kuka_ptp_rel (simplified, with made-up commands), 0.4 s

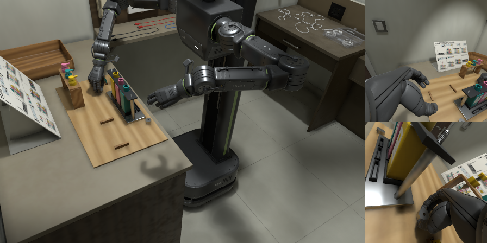R joints 88 51 -121 100 72 -22 15, 519 -179 823, 0 0 -100, 70 71 0, 18, tips 13 22 104, 20 54 105, 5 52 105, -8 34 51, -17 33 46. L joints 72 97 -72 122 111 -39 31, 440 293 1058, 0 -66 -76, -100 0 0, 42, tips 12 -12 104, 20 -67 105, 5 -66 105, -9 -34 55, -18 -33 50. Torso joints 717. Base. Camera 818 1045 1698, -41 -63 -66, -86 51 4

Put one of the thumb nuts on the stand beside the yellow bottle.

R: PTP_REL {A1 1.97, A2 0.97, A3 0.31, A4 1.79, A5 1.36, A6 -1.72, A7 -0.50}
R: GRIP(3.2)
R: SET_thumb({thumb_x -1.0, thumb_y 0.0, thumb_z 0.1})
R: SET_ring({ring_x 0.2, ring_y 0.8, ring_z -3.3})
R: SET_little({little_x -0.3, little_y 0.8, little_z -1.6})
